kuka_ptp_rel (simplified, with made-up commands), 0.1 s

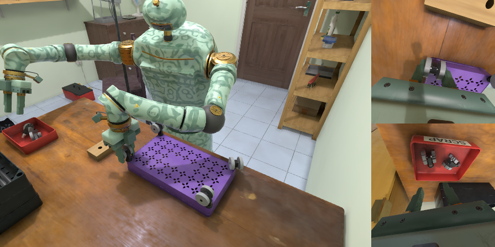R joints 105 73 -69 93 -122 89 -18, 648 -450 127, 47 9 -88, -19 98 0, 49. L joints 99 15 -66 84 125 -137 17, 609 58 60, 1 -2 -100, -99 15 -1, 36. Torso joints 98. Base. Camera 983 458 549, -74 -35 -57, -43 90 0

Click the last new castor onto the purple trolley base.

R: PTP_REL {A1 -0.02, A2 0.03, A3 0.00, A4 0.07, A5 -0.01, A6 -0.01, A7 0.04}
L: PTP_REL {A1 0.31, A2 0.07, A3 -0.12, A4 0.06, A5 0.35, A6 -0.03, A7 0.14}
L: GRIP(0.3)
